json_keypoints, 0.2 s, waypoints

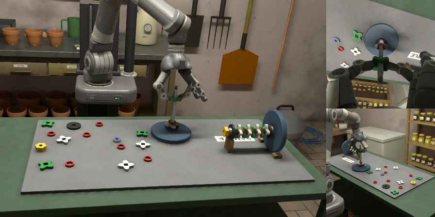R 544 278 166, 22 4 -98, -20 98 -1, 30, tips 0 -28 158, 30 109 169, 0 25 160, -30 109 169. Base. Camera 1807 -28 713, -89 19 -41, 16 98 9
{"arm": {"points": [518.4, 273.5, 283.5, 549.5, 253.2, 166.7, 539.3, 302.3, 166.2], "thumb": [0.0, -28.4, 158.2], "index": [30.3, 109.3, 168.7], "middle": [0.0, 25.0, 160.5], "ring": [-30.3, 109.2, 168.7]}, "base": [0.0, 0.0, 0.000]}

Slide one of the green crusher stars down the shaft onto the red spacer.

{"arm": {"points": [500.5, 268.7, 254.1, 548.6, 260.0, 143.1, 541.6, 294.2, 142.8], "thumb": [0.0, -24.7, 157.0], "index": [30.3, 109.2, 168.8], "middle": [0.0, 20.4, 159.1], "ring": [-30.3, 108.6, 169.0]}, "base": [-0.1, 0.0, 0.000]}
